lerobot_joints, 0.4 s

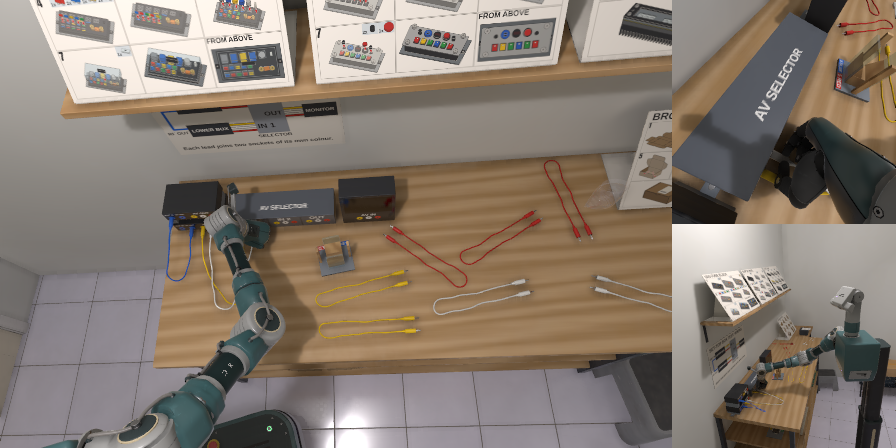R joints 39 30 -36 59 26 -80 124, 628 -317 19, 32 32 -89, -23 -88 -41, 0, tips 16 36 106, 19 55 108, 7 45 63, -10 43 56, -22 42 51. Torso joints 854. Base. Camera -10 -530 1276, 42 -3 -91, -27 -96 -10
{"j1.pos": 39.1, "j2.pos": 29.8, "j3.pos": -36.0, "j4.pos": 58.7, "j5.pos": 26.1, "j6.pos": -80.3, "j7.pos": 124.2, "grip.pos": 0, "thumb_x.pos": 16.4, "thumb_y.pos": 35.8, "thumb_z.pos": 105.6, "index_x.pos": 18.6, "index_y.pos": 55.2, "index_z.pos": 108.1, "middle_x.pos": 6.7, "middle_y.pos": 45.0, "middle_z.pos": 63.4, "ring_x.pos": -10.3, "ring_y.pos": 42.9, "ring_z.pos": 56.0, "little_x.pos": -22.0, "little_y.pos": 41.8, "little_z.pos": 51.0, "t1.pos": 854.3, "forward.pos": 0.0, "left.pos": 0.0, "turn_left.pos": 0.0}

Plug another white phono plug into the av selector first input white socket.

{"j1.pos": 40.9, "j2.pos": 28.7, "j3.pos": -36.1, "j4.pos": 55.5, "j5.pos": 25.8, "j6.pos": -79.0, "j7.pos": 123.0, "grip.pos": 0, "thumb_x.pos": 21.5, "thumb_y.pos": 57.4, "thumb_z.pos": 91.8, "index_x.pos": 23.4, "index_y.pos": 35.5, "index_z.pos": 93.7, "middle_x.pos": 6.7, "middle_y.pos": 44.6, "middle_z.pos": 63.0, "ring_x.pos": -10.7, "ring_y.pos": 42.5, "ring_z.pos": 55.6, "little_x.pos": -21.5, "little_y.pos": 41.6, "little_z.pos": 51.1, "t1.pos": 854.3, "forward.pos": 0.1, "left.pos": 0.0, "turn_left.pos": 0.0}
